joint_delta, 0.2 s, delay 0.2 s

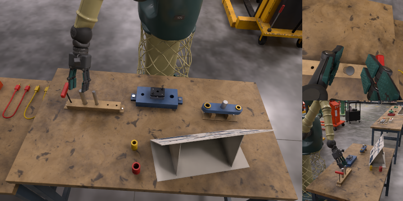R joints 146 5 -36 124 112 -22 64, 641 -553 1031, 51 -19 -84, -34 -94 0, 48. Torso joints 664. Camera 1292 -349 1744, -60 12 -79, 13 99 6

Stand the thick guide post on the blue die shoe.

R422487489503603434429492
